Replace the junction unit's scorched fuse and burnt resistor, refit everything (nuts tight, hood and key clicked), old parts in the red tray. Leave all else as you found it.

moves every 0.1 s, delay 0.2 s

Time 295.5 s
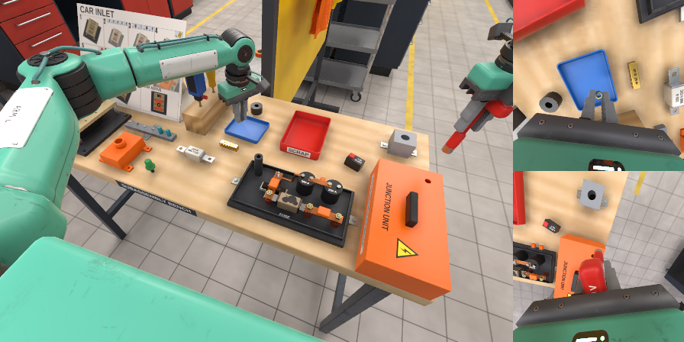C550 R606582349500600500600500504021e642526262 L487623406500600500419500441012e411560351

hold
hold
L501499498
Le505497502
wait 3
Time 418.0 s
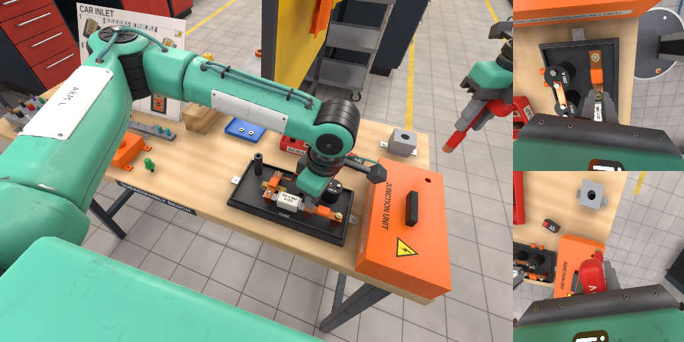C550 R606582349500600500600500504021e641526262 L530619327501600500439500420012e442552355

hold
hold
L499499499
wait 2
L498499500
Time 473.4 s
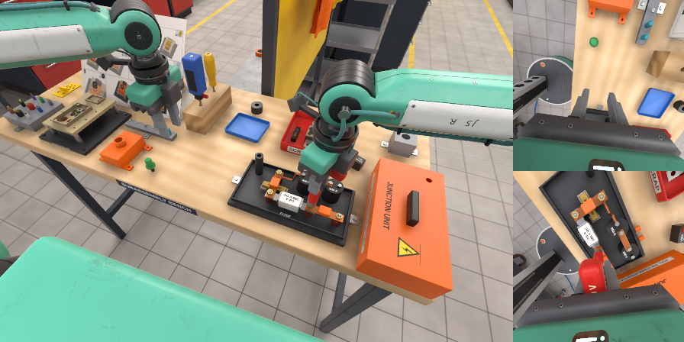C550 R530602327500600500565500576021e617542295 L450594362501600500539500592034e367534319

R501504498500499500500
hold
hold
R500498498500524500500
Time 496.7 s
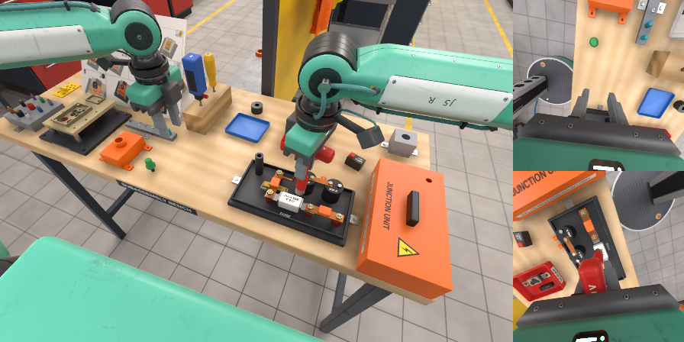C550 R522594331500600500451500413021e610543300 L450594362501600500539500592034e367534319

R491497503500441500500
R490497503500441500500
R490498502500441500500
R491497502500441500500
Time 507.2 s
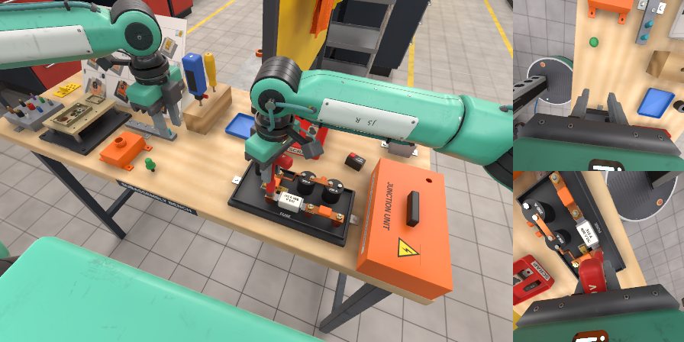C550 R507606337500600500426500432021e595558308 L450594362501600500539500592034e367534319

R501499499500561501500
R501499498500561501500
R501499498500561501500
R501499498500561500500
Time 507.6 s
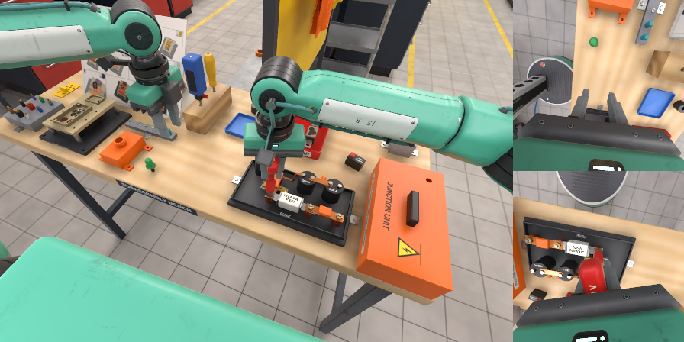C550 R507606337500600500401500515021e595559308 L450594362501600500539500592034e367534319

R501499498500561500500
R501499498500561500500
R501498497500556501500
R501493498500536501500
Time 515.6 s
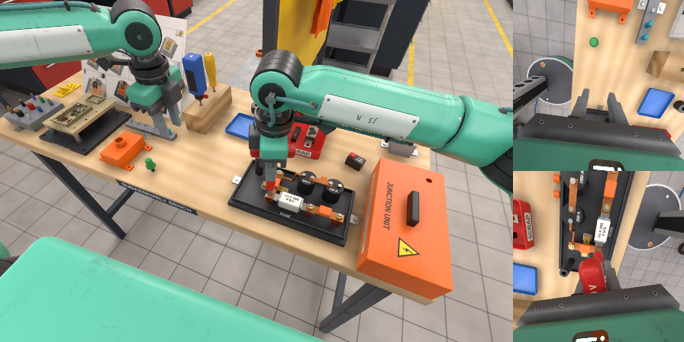C550 R507603337499600500508500400021e595560308 L450594362501600500539500592034e367534319

R502499498500439500500
R502498498500439500500
R502498498500439500500
R502498498500439500500
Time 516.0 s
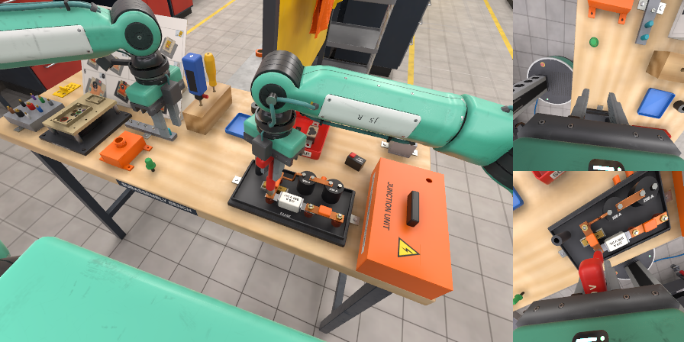C550 R507603336499600500583500444021e595559308 L450594362501600500539500592034e367534319

R502499499501439500500
R501499499501439500500e500502500
R501499499500444500500
R501501499500464500500
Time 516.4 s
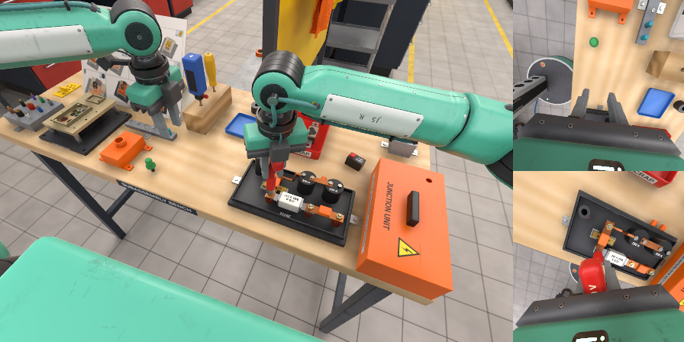C550 R507603336500600500596500529021e596558308 L450594362501600500539500592034e367534319

R501503499500486500500
R501505498
R501505499
R500503499
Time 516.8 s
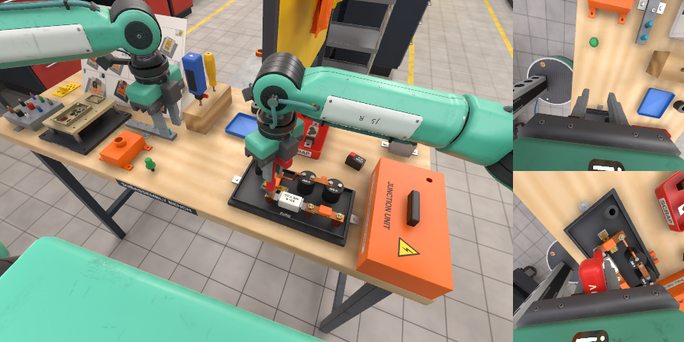C550 R507604336500600500575500566021e596559308 L450594362501600500539500592034e367534319

hold
R500499498
hold
hold
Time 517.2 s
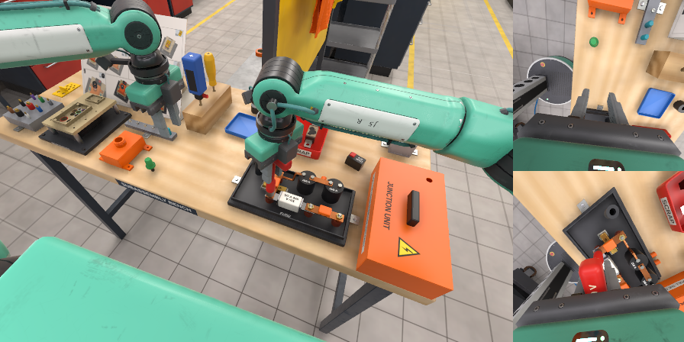C550 R507606336500600500575500566021e595559308 L450594362501600500539500592034e367534319

hold
R500499498500523500500
R500499498500546500500
R500499498500555501500
R500499498500556501500
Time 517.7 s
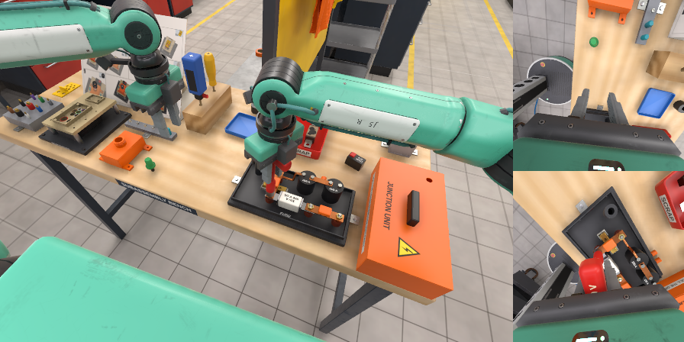C550 R507606336500600500582500557021e595559308 L450594362501600500539500592034e367534319

R499499498500557500500
R499499499500557500500
R499499499500556500500
R500499499500556501500
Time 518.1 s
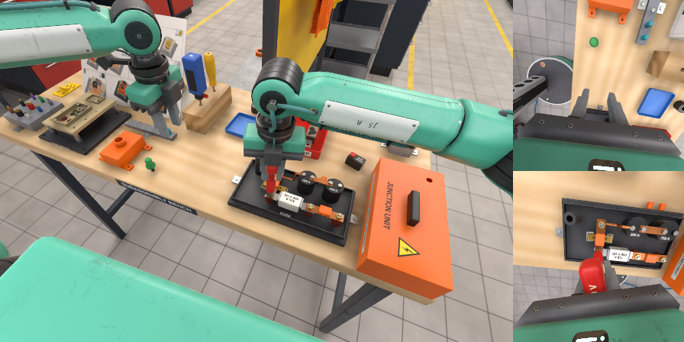C550 R507606336500600500598500479021e595560308 L450594362501600500539500592034e367534319

R500499499500557501500e498508500
R500499499500557501500
R500499499500557500500
R500499499500557500500
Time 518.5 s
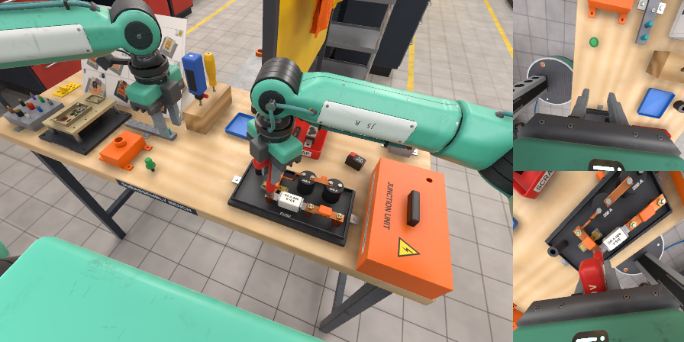C550 R507606337500600500550500414021e595562308 L450594362501600500539500592034e367534319

R500499499500556500500
R500499499500556500500
R501498499500557501500
R501498499500557501500
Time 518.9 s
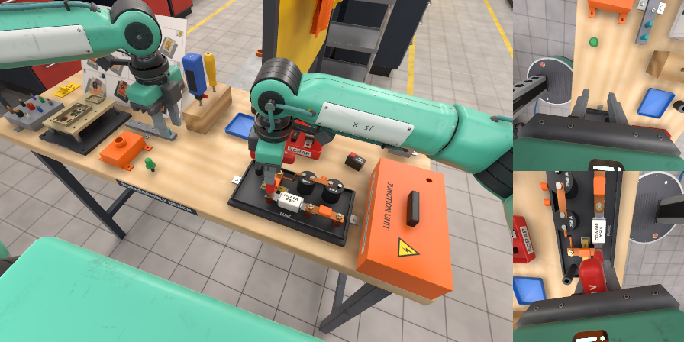C550 R507606337500600500470500405021e594563308 L450594362501600500539500592034e367534319

R501498499500557501500
R501499499500557500500
R501499499500556500500
R501499499500556501500e500499500
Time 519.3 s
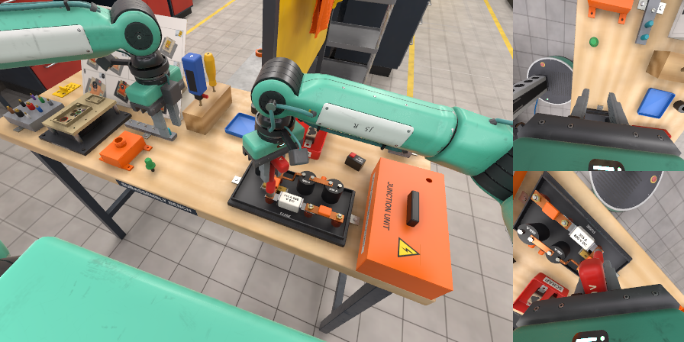C550 R507606337499600500409500458021e594565307 L450594361501600500539500592034e367534319

R501499499500557501500e503489500
R501499498500557501500
R501498498500557500500
R501498498500557500500
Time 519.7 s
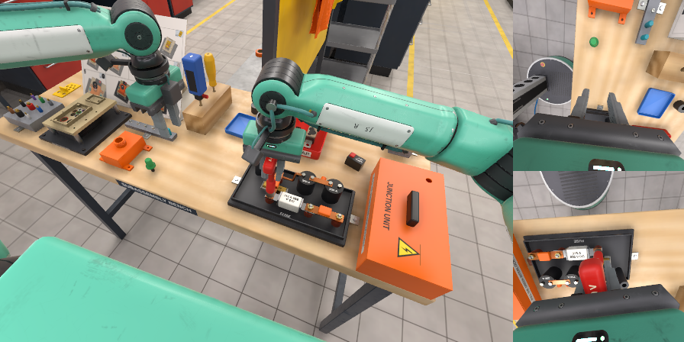C550 R507606337500600500408500538021e595564308 L450594362501600500539500592034e367534319

R501499498500557501500
R501499498500553501500
R501499498500536501500
R500498498500518500500
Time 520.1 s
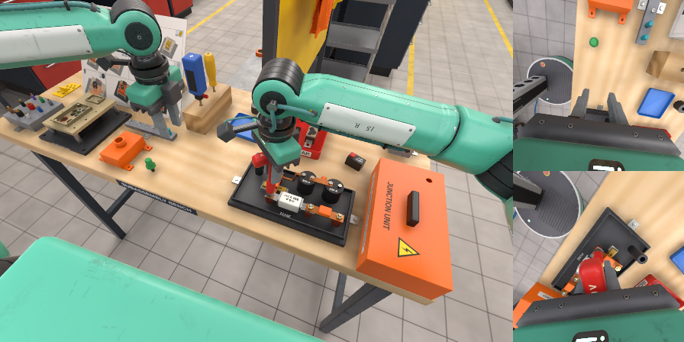C550 R508606337500600500466500594021e595564307 L450594362501600500539500592034e367534319

hold
R500498498500502500500
hold
hold
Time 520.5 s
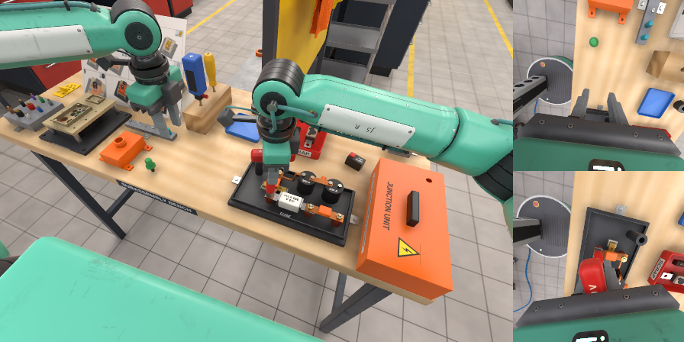C550 R508606337500600500500500600021e595564307 L450594362501600500539500592034e367534319

R500493499
R500488499500496501500
R500489499500475501500
R501496499500453500500
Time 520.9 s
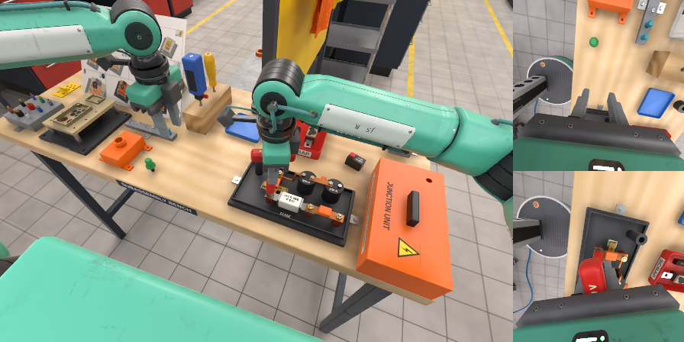C550 R508606337500600500501500600021e595564307 L450594361501600500539500592034e367534319

R501499500500443500500
R500499500500441500500
R500499499501440500500
R499499499501440500500
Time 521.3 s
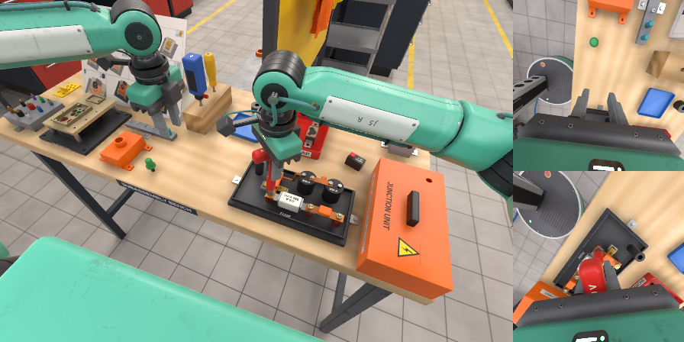C550 R507603337499600500447500585021e595562308 L450594362501600500539500592034e367534319

R499498499501440500500
R499498499500440500500
R500499498500440500500
R500499498500444500500
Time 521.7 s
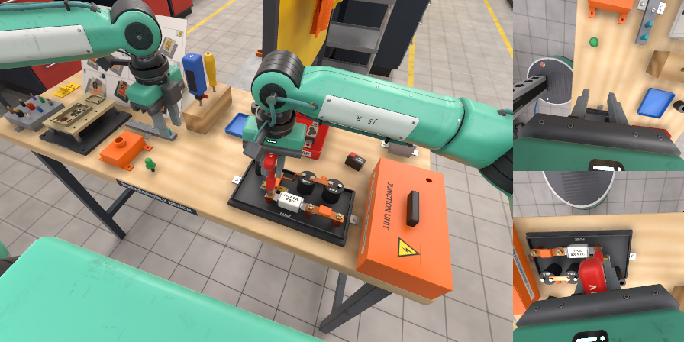C550 R507603337500600500401500514021e595560308 L450594362501600500539500592034e367534319

R501501498500464500500
R501503498
R501506498
R500506498
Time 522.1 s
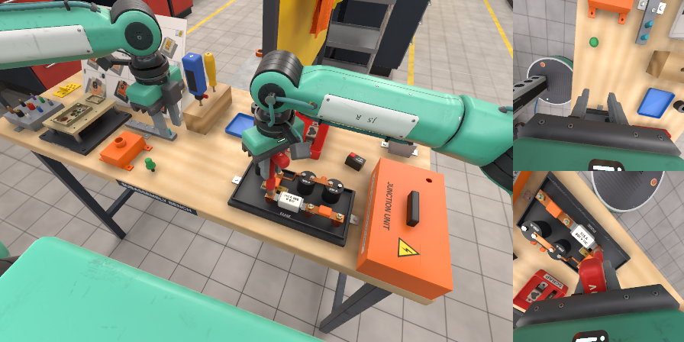C550 R507604337500600500418500443021e595559308 L450594362501600500539500592034e367534319

R500503499
R500500499500499500500
hold
hold
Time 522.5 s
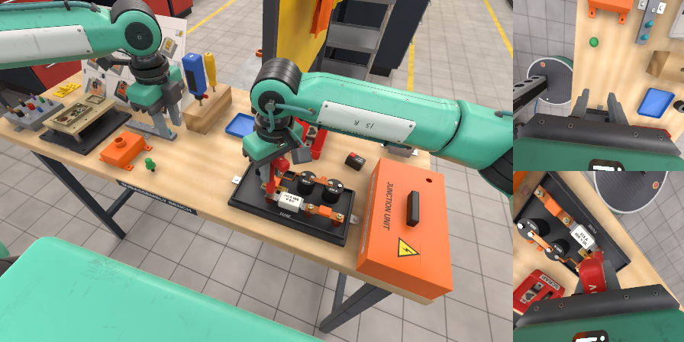C550 R507606337500600500418500442021e595561308 L450594362501600500539500592034e367534319

R501498498500503501500
R501498499500507501500
R501499499500514500500
R500499499500521500500e499506500
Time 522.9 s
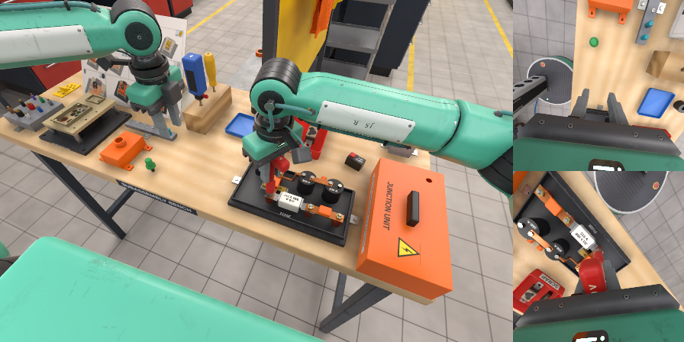C550 R507606337500600500418500443021e595561308 L450594362501600500539500592034e367534319

R500499499501524500500
R501499499501525500500
R501499499500525500500
R501499499500525501500
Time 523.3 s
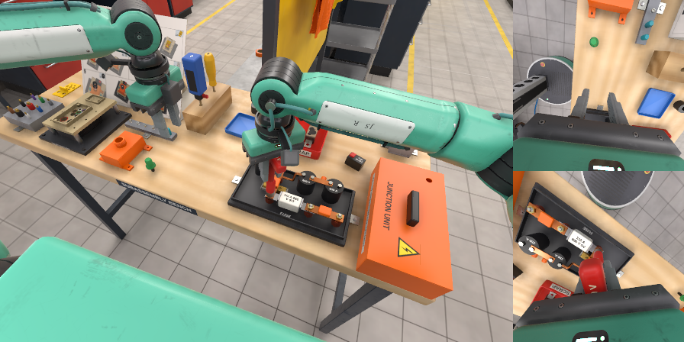C550 R507606337500600500406500466021e594562308 L450594362501600500539500592034e367534319

R501499499500525500500
R501499499500526500500
R501499498500526500500
R501499498500525500500
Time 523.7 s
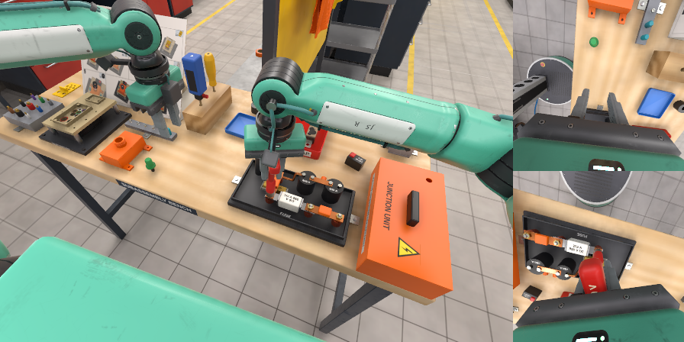C550 R507606337500600500400500500021e595563308 L450594362501600500539500592034e367534319

R501499498500520500500
R500499499500515500500
R500499499500512500500
R500499499500511500500
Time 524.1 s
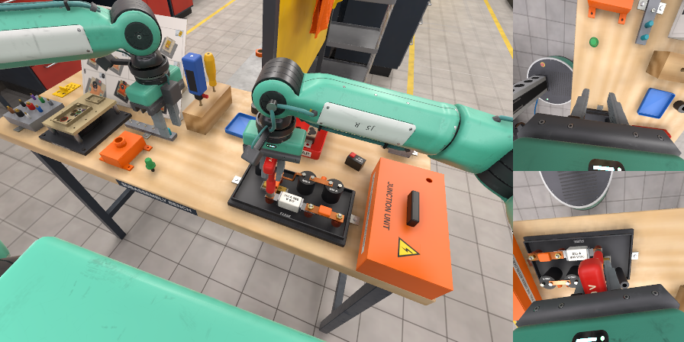C550 R507606337500600500405499531022e595563307 L450594362501600500539500592034e367534319

R500499499500499500500
hold
hold
hold
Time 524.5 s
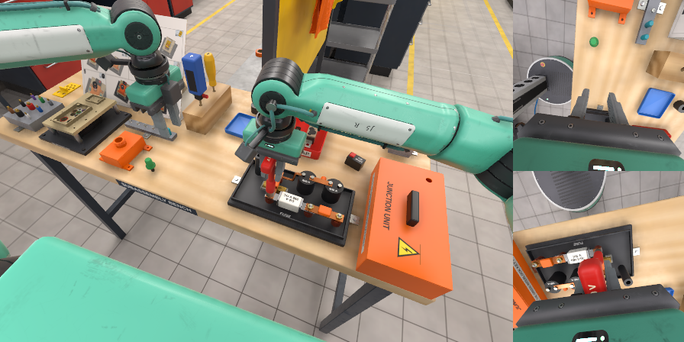C550 R507606337500600500408500538022e595563308 L450594362501600500539500592034e367534319

hold
R501493499
R501486499
R501479499500498501500
R501477499500493501500
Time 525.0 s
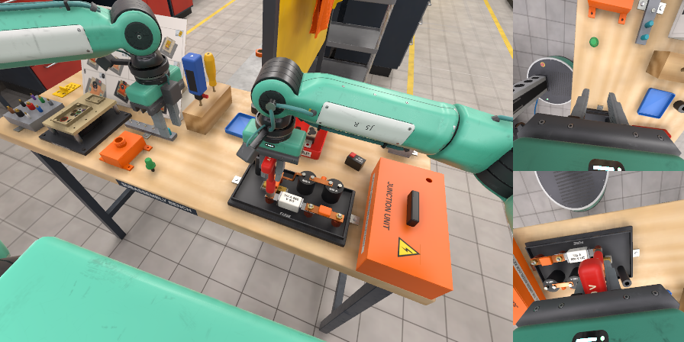C550 R507606337500600500407500537021e595563308 L450594362501600500539500592034e367534319

R502480502500475500500
R503485504500456500500
R503490505500446500500
R504494505501444500500
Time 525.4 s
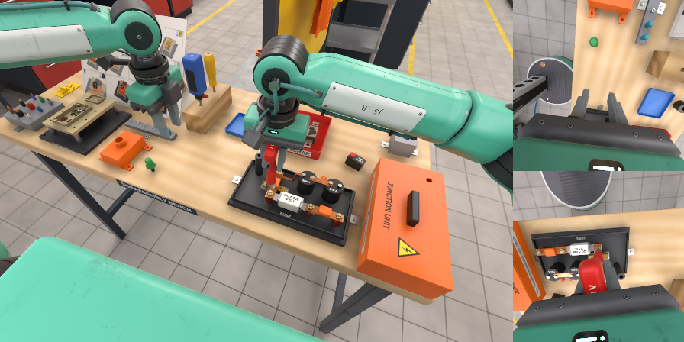C550 R507597338499600500402499521021e595558308 L450594362501600500539500592034e367534319

R504496504501444500500
R504497505500444500500
R503497505500444500500
R503497505500444500500
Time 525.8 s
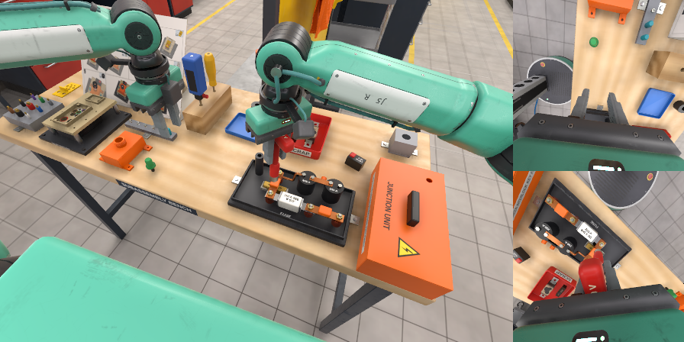C550 R509595340499600500417499444021e595556308 L450594362501600500539500592034e367534319

R504497505500443500500
R504497504500443500500e502488499
R504497505500444500500e502487499
R504497505500444500500
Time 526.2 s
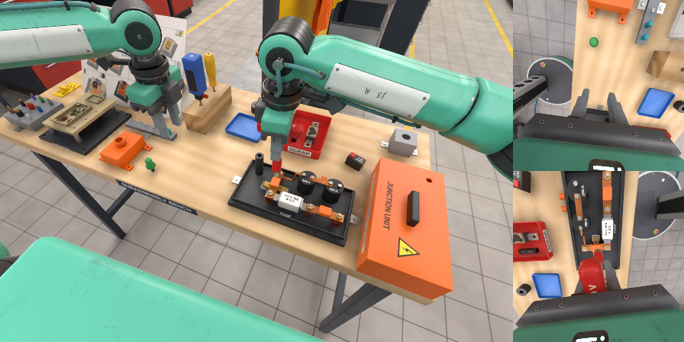C550 R510594343500600499484499401021e595555308 L450594362501600500539500592034e367534319

R503498505500443500500
R503496505500443500500
R504497505500444500500
R504497505500444500500
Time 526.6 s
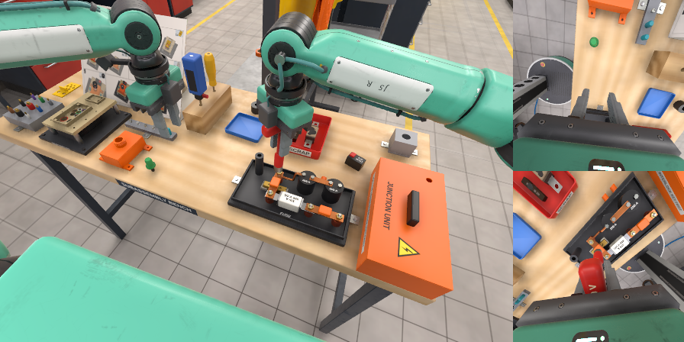C550 R511594346500600499562500422021e595552308 L450594362501600500539500592034e367534319

R504497505500443500500
R504497505500443500500
R504497505500444500500
R503497505500446500500
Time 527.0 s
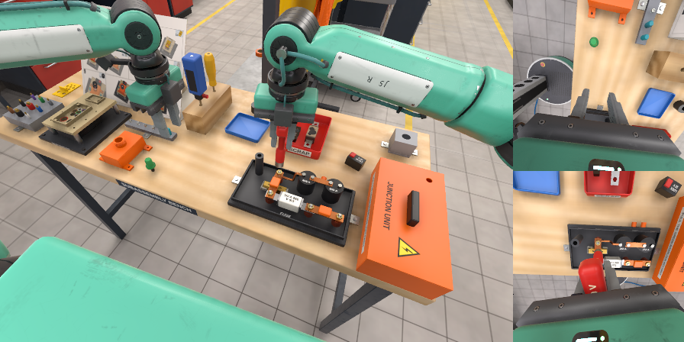C550 R513593349500600500600500493021e595552308 L450594362501600500539500592034e367534319

R503497503500454500500
R502498502501466500500
R502498501501481500500
hold
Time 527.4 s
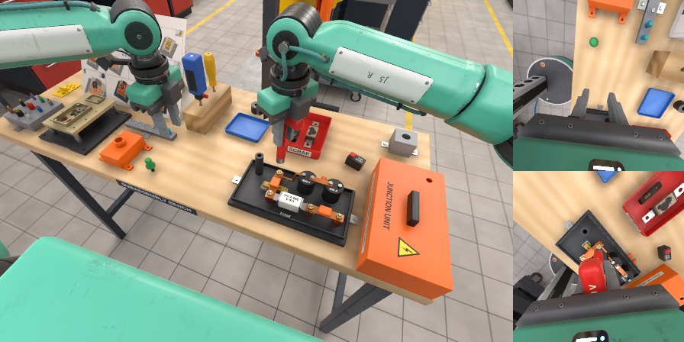C550 R514592351500600500577500564021e595551308 L450594361501600500539500592034e367534319

R501499499500499500500
hold
R501500498
R501505498
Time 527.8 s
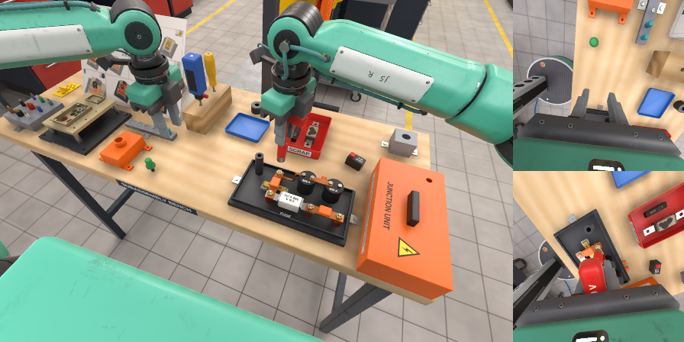C550 R514592352500600500565500576021e595551308 L450594362501600500539500592034e367534319

R501511498
R500516498
R500518498
R500517498
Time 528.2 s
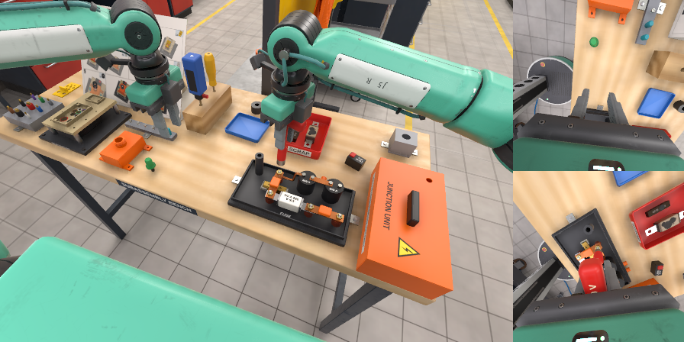C550 R514596352500600500565500576021e595553308 L450594362501600500539500592034e367534319

R501514499
R500511498
R500508498
R500504498
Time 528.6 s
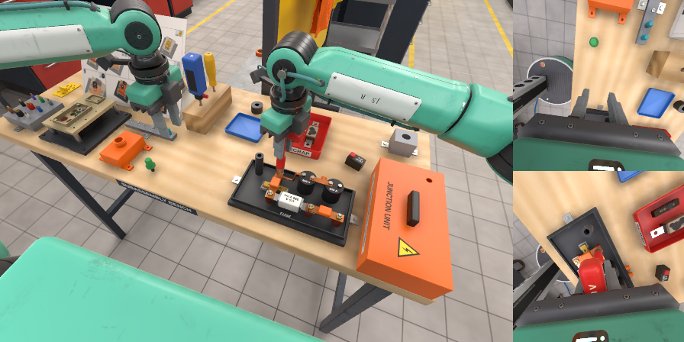C550 R514603352500600500566500576021e596557308 L450594362501600500539500592034e367534319

hold
R501499499
hold
R501498499500504500500
R500498498500524500500
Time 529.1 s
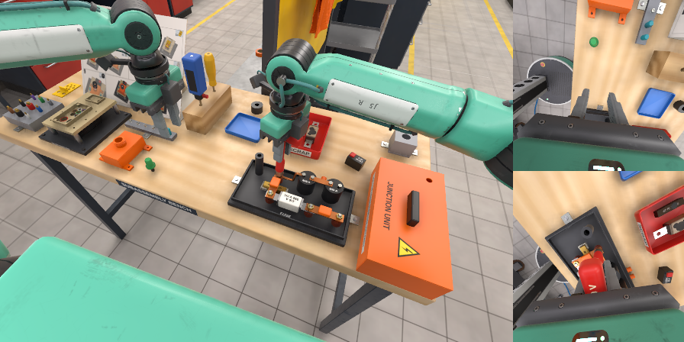C550 R514605352500600500565500576021e596558307 L450594361501600500539500592034e367534319

R500498498500546500500
R500499498500557500500
R500499498500559501500
R500499498500559500500
